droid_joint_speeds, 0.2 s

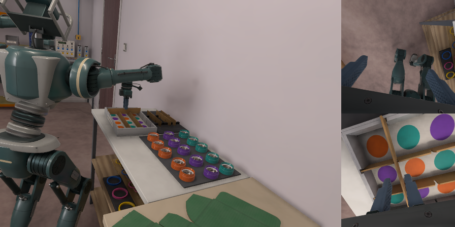R joints 107 57 -115 105 -85 76 -73, 454 -284 74, 2 -1 -100, -87 -49 -1, 25. L joints 138 51 -108 112 125 -98 59, 359 211 301, 0 0 -100, 0 -100 0, 110. Torso joints 318. Base. Camera -888 -662 499, 95 6 -30, 10 -98 15

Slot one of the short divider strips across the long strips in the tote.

[-0.05, 0.00, -0.06, 0.01, -0.15, -0.03, -0.06, 0.77, 0.00, 0.00, 0.00, 0.00, 0.00, 0.00, 0.00, 0.00, 0.000, 0.000, 0.000, 0.00]
